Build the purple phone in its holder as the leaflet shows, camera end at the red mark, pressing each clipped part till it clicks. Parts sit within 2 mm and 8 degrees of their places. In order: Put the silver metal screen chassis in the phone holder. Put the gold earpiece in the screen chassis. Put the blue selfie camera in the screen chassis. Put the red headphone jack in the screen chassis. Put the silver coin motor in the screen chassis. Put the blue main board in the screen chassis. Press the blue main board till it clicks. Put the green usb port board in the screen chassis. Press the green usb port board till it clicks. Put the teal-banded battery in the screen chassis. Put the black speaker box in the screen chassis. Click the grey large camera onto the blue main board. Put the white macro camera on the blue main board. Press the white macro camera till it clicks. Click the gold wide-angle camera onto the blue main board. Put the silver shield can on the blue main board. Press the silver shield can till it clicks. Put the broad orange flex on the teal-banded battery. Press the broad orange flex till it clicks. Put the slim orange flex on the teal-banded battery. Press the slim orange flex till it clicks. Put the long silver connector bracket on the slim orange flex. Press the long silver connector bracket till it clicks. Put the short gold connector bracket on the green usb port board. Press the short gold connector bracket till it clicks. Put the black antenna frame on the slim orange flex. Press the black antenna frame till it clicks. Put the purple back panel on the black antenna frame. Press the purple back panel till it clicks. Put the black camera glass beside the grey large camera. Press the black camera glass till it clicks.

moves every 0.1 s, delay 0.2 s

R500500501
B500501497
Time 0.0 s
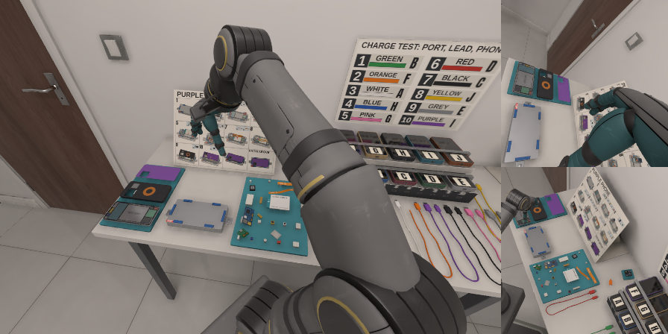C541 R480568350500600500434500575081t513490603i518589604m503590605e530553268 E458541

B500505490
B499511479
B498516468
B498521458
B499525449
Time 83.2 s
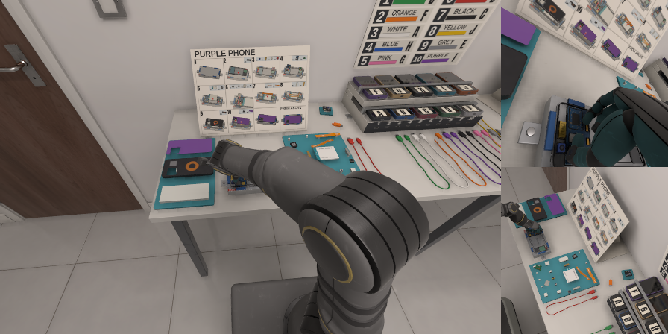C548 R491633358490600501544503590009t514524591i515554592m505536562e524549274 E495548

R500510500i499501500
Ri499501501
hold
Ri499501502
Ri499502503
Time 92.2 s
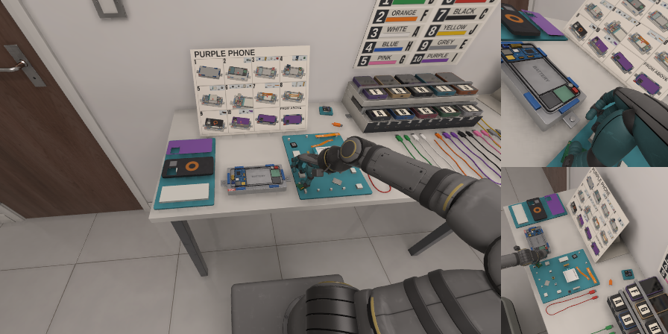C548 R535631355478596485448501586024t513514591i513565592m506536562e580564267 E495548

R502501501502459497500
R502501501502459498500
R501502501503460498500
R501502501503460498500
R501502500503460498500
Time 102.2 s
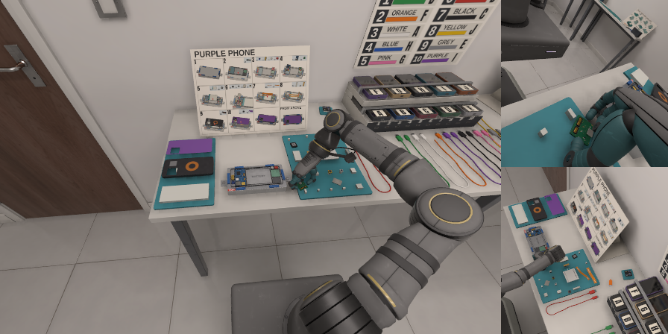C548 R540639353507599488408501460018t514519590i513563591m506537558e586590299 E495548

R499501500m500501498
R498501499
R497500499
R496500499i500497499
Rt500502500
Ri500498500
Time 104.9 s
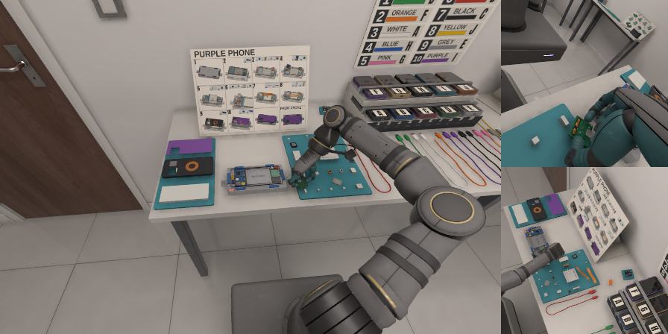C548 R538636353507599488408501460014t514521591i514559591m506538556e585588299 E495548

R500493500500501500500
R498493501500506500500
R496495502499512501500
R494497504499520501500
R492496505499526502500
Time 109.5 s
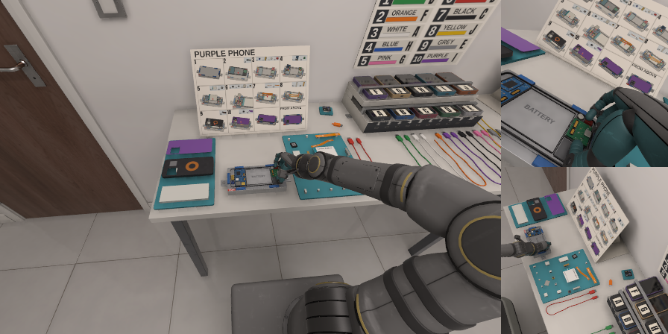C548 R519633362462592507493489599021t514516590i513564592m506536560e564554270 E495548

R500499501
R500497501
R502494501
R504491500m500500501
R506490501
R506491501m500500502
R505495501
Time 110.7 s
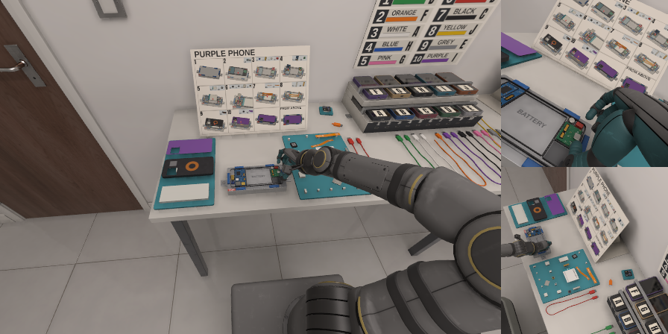C548 R521629362462592507493489599022t514516590i513564592m506536562e565554267 E495548

R499500502500489495500t500504500i500497499e504503507
R498501501500489495500t500509497i501492496m500500498
R498501501500489495500t500499500i501496500m499500500
R498501501500489495500t500499500i500496501
R498501501500488495500t500499501i500498502m500500501
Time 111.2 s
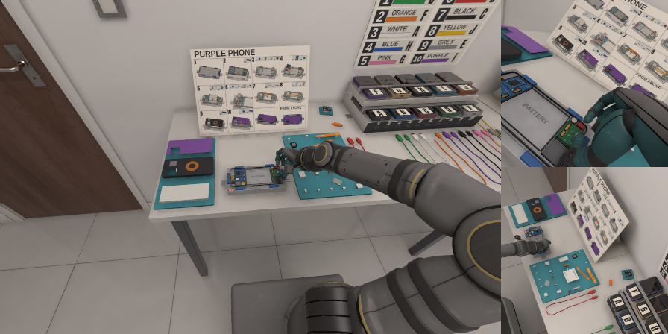C548 R520629362467595502478490597007t514525589i515553590m505536561e567555270 E495548

R498501501500487494500t500502500
R498501502500486494500i500498500
R498501502499486494500t501509496i502490495m500500499
R498501501500487494500t500501500i500500499m500500501
R498501501500487494500t500500501i499502501
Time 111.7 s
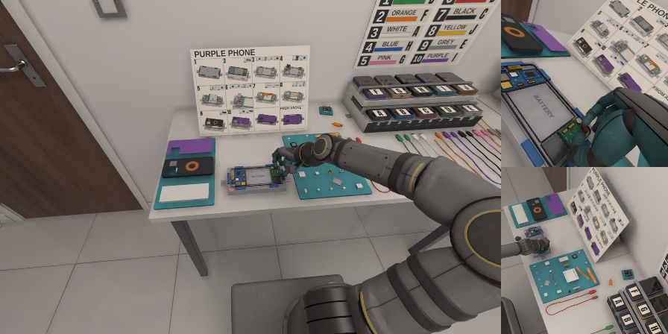C548 R520630363476597496457494590004t514527590i515549591m505536562e570558274 E495548

R498501501500487494500m500500501
R498501501500486494500
R498501501500486494500i500501500
R498501500500487494500
R497501501500487494500
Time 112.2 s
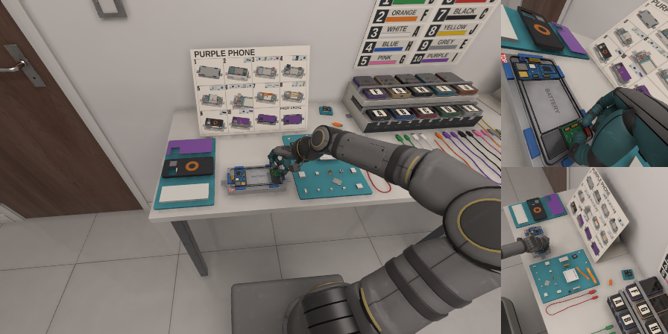C548 R519631363487599492439498579004t514527590i515551592m505536563e571560279 E495548

R497501501500487494500
R498502501500488495500
R499502500500491496500
hold
R500501500
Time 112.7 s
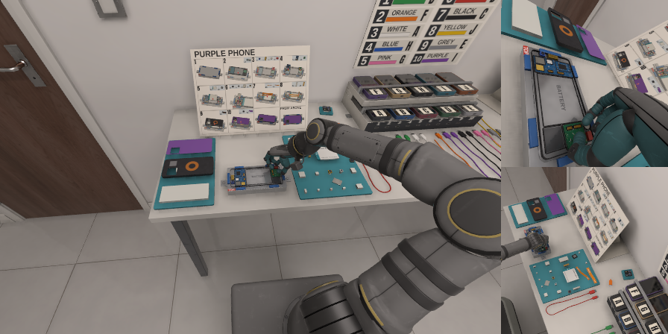C548 R518632363498600491425504566005t514527591i515552592m505536563e572562283 E495548

R500502501
R500504501
R500506500
R500508500
R500509500
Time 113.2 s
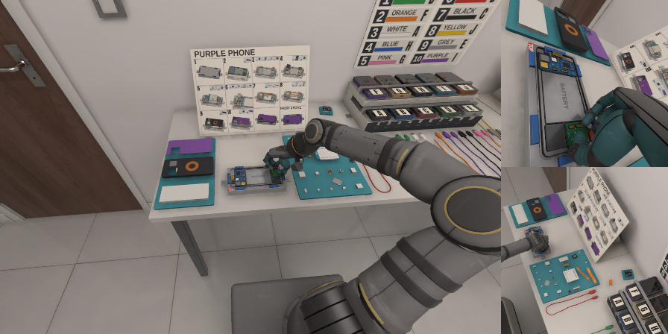C548 R518633363498600491424504565004t514527590i515552591m505536563e572562284 E495548

R500511500
R500510500499499499500
Rt501502501i500499501m500500499
Rt501506499i501494499m500500498
Rt502512496i502490496m500500497
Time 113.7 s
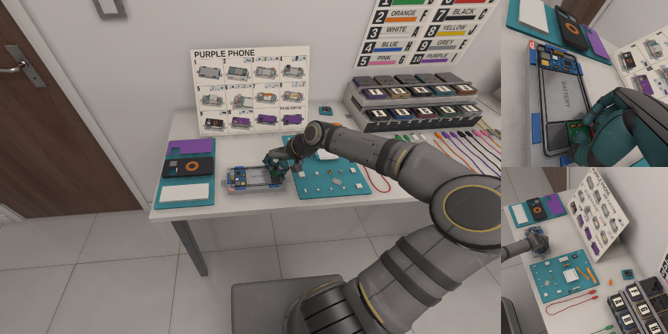C548 R518634363498600491424505565004t515527588i515551590m505536562e572563286 E495548

Rt502513495i502489495m500500497
Rt501510498i501493498m500500497
Rt499493504i498508505m500500502
Rt499493505
Rm500500503
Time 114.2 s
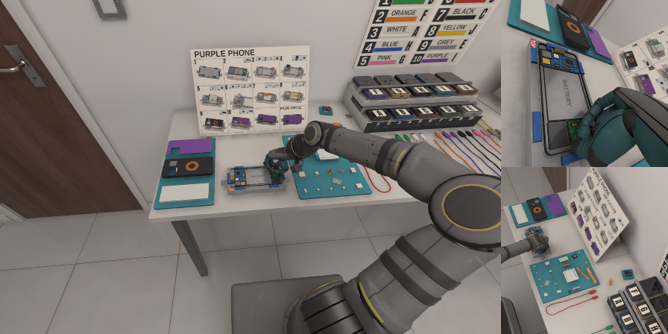C548 R518634363498600491424505565000t515534586i517544587m505536560e572563286 E495548

Ri498509506
Rt499492505i497510506
Rt499491506i497512507
Rt499490506i497514507
Rt499489507i497515508
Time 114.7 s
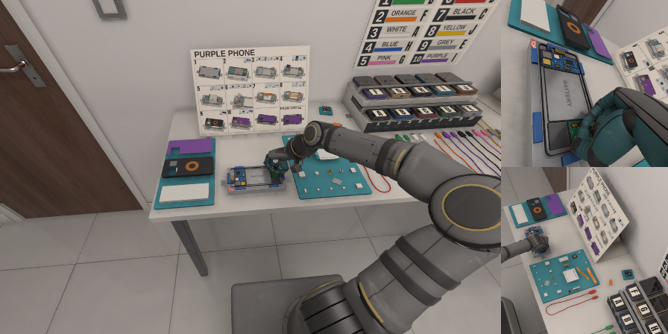C548 R518634363498600491424505565000t516533587i516545587m505536562e572563286 E495548

Rt498487507i496517508
Rt497486507i496518508
Rt497486506i496519508
Rt496488504i496520507
Ri496521508
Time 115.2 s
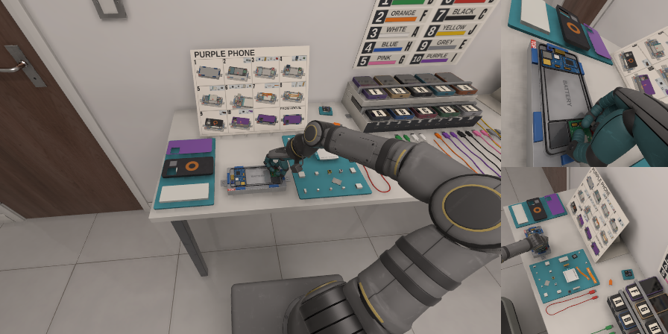C548 R518634363498600491424505565002t516527591i516547589m505536562e572563286 E495548

R499506501t496485503i495528506
R499501501t497485502i495530505
R498497501i495531505
R498492501i495532504
R501489503500502500500t497492501i496528502
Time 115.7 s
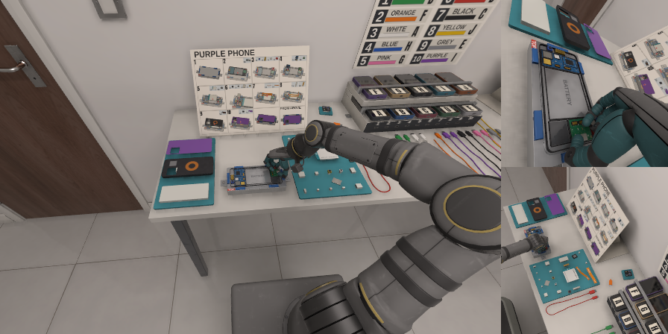C548 R518633363498600490424505565022t514516592i513564593m505536562e572563285 E495548

R511489507501506500500t501506499i499504500
R523490512501511500500t502509498i502487500
R534490518502516499500t502508498i503480499
R545490524502521499500i503483498
R553490528503525498500i501490498
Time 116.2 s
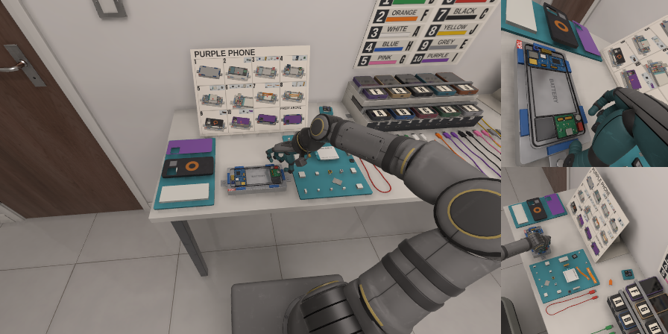C548 R525629366497600492432504573020t514519591i513567594m505536562e571561282 E495548

R557493530503527498500t500501500
R559497531503528497500t500501500
R557501530503527497500
R551503527503525497500
R543505523503521498500
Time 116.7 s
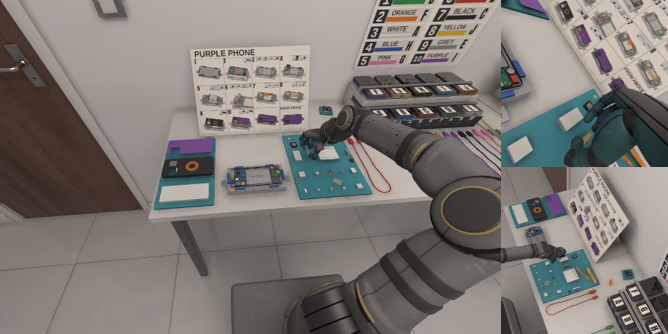C548 R553626381498600497471502596013t514522591i514557592m505536562e568559282 E495548

R533505518502516498500
R523505513501511498500
R512503507
R505502503501503499500
hold
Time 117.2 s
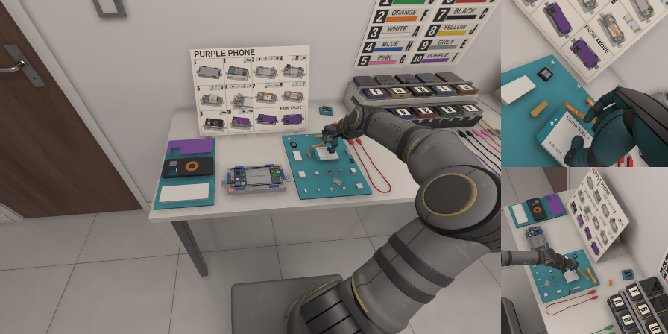C548 R564628387500600499490501599013t514522591i514557592m505536562e567560286 E495548

hold
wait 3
Rt500498502i499502503
Rt500492509i498510510
Rt500479514i498522513
Rt499473510i500526508
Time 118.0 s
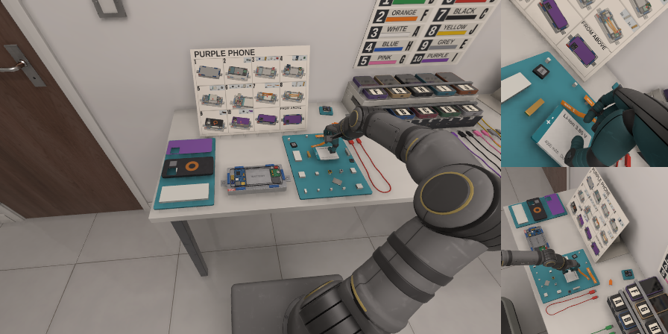C548 R565628387500600500491500600014t514521592i514559594m505536562e567560286 E495548

Rt499477503i501520501
Rt499487499
Rt499494499
hold
hold
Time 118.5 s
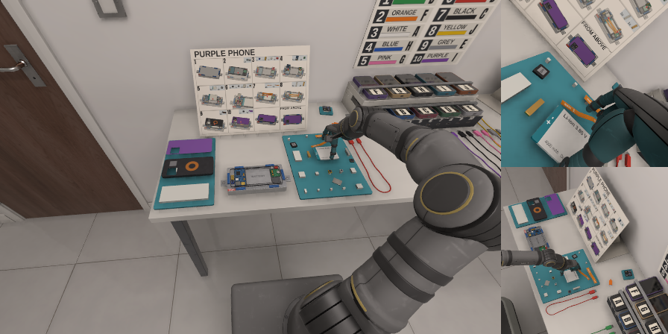C548 R565628387500600500491500600060t513490603i513589604m505536562e567560286 E495548

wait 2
R499503500t500507501i500493502
R499506500t500508502i500491502
R499510500t500505501i500494501
R500512500500499500500t500504501i500496501
R500512500t500501500i500501500
R500509500i500501500
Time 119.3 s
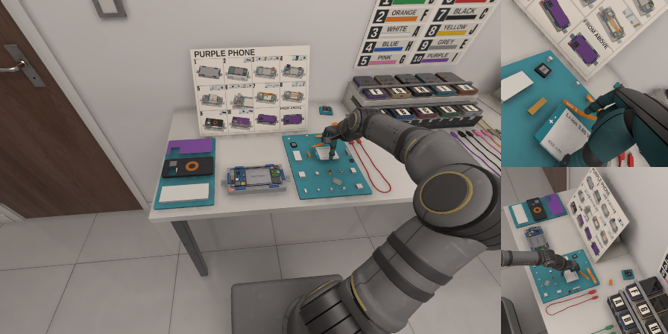C548 R564631387500600500491500600050t513496605i513581605m505536562e567561287 E495548

R500505500
R500502500
hold
Rt500502500i500498500
Rt500504500i500495500
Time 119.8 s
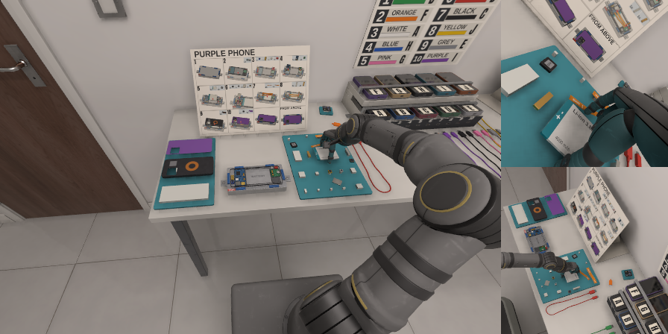C548 R564634387500600500490500600048t513498605i513581605m505536562e568561287 E495548

hold
Rt500503500i500496500
Rt500503500i500496500
Rt500503500i500496500
Rt500503500i500496500
Rt500503500i500501500
Rt500501500i500497500
Rt500505500i500493500m500500498
Rt500506500i500491500m500500497
Rt500508500i500491500
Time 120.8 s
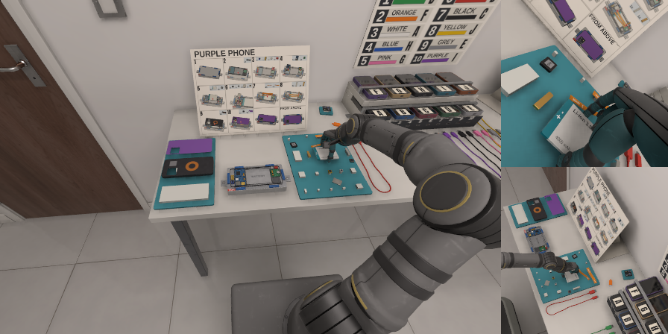C548 R564634387500600500490500600038t513504605i513573605m505536561e568561287 E495548

Rm500500497
Rm500500497
Rt500508500
Rm500500497
hold
R500497500
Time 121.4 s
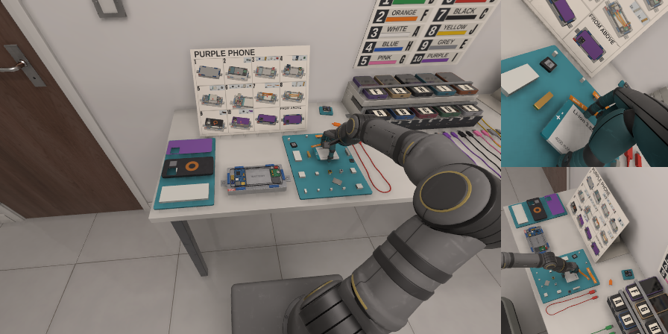C548 R564634387500600500490500600038t513504605i512572605m505536556e568561287 E495548

R498493500m500500498
R491491496
R481490491
R467489485m500501499
R456488480499500501500
R447488476
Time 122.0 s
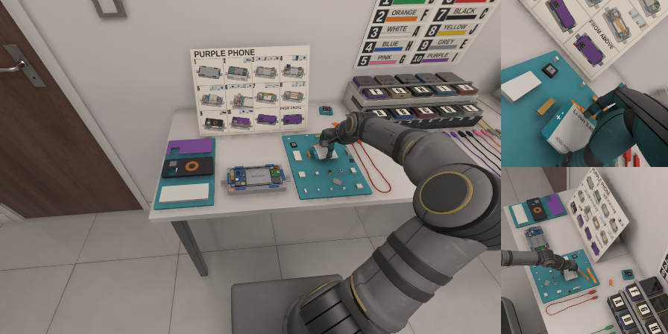C549 R561632384500600500490500600038t512504605i512572605m506537553e565559284 E495548

R442489473e456479478
R439492471
R438494471
R441499472499500500500
R444502473e429497475
